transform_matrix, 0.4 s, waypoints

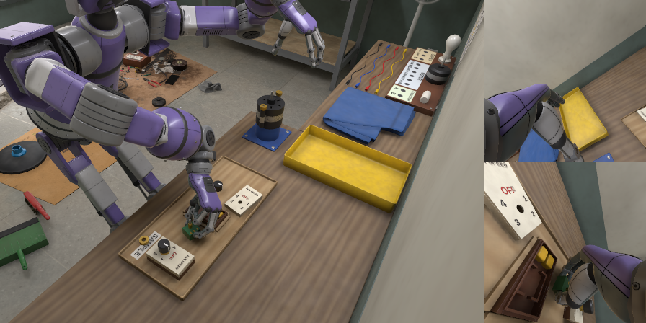R 492 -169 33, -15 -57 -81, 97 -25 0, 27, tips 16 24 124, 24 65 126, 7 66 125, -10 43 56. L 525 251 339, 0 0 -100, -100 0 0, 96, tips 15 12 123, 21 -106 124, 4 -106 125, -13 -107 122. Base. Camera 840 -590 761, -35 65 -67, 86 51 5
right matrix: 0.207 0.967 -0.147 0.492 0.780 -0.254 -0.571 -0.169 -0.590 0.003 -0.807 0.033; gripper: 0.027; thumb: 0.016 0.024 0.124; index: 0.024 0.065 0.126; middle: 0.007 0.066 0.125; ring: -0.010 0.043 0.056
left matrix: 0.000 -1.000 0.002 0.525 -1.000 0.000 -0.002 0.251 0.002 -0.002 -1.000 0.339; gripper: 0.096; thumb: 0.015 0.012 0.123; index: 0.021 -0.106 0.124; middle: 0.004 -0.106 0.125; ring: -0.013 -0.107 0.122
base: 0.000 0.000 0.000

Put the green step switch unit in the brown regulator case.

right matrix: 0.209 0.967 -0.146 0.492 0.781 -0.255 -0.570 -0.169 -0.589 0.005 -0.808 0.029; gripper: 0.012; thumb: 0.017 0.045 0.119; index: 0.022 0.053 0.123; middle: 0.005 0.057 0.122
left matrix: 0.000 -1.000 0.003 0.525 -1.000 0.000 -0.002 0.251 0.002 -0.003 -1.000 0.340
